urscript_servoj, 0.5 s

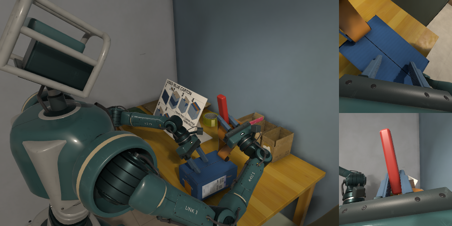R joints 36 24 -19 68 -35 70 -103, 564 -132 311, 17 89 43, 94 -27 19, 22. L joints 60 15 -77 91 -116 59 -5, 457 -107 118, 15 -57 -81, -97 -25 0, 66. Torso joints 395. Base. Camera -108 -577 756, 58 67 -46, 72 -69 -7
servoj([0.6203, 0.4139, -0.3374, 1.1944, -0.6162, 1.2230, -1.7998]) # right
rq_move(204) # right
servoj([1.0404, 0.2619, -1.3368, 1.5911, -2.0311, 1.0237, -0.0862]) # left
rq_move(101) # left
set_torso([0.395])
set_base([0.000, 0.000, 0.0000])

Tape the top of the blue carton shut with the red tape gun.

servoj([0.5039, 0.4499, -0.3240, 1.3760, -0.6205, 1.1432, -1.7731]) # right
rq_move(254) # right
servoj([1.0759, 0.2729, -1.2827, 1.4993, -1.8220, 1.0364, -0.3720]) # left
rq_move(91) # left
